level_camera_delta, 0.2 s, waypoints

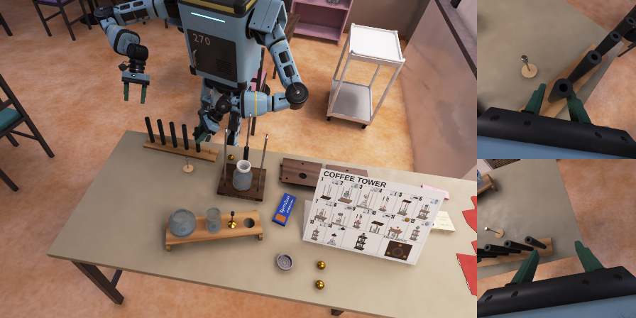R -443 777 1048, -11 82 -56, -98 0 20, 70. L -150 887 926, -60 76 -24, -37 0 93, 42. Base. Camera 993, 4 74 67, 100 -5 0

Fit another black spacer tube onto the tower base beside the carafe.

R500500500500500500500 L500500500500500500471 B500500500
